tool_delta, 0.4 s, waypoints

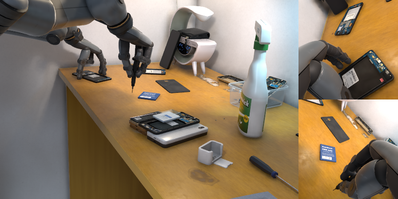R -33 267 1009, 0 100 1, 73 -1 68, 1, tips 17 37 123, 24 54 124, 6 55 125, -14 43 56. L -193 361 1321, 0 100 1, -69 1 -72, 84, tips 17 3 124, 28 -97 125, 6 -98 125, -13 -40 67. Base. Camera 377, 1 32 95, 100 -4 0

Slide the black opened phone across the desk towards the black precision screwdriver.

R500500500500500500499t501516494i499492497m500490495r500500500 L500500502500500500487t500494500i499507500m500506500r500500501 B500500500
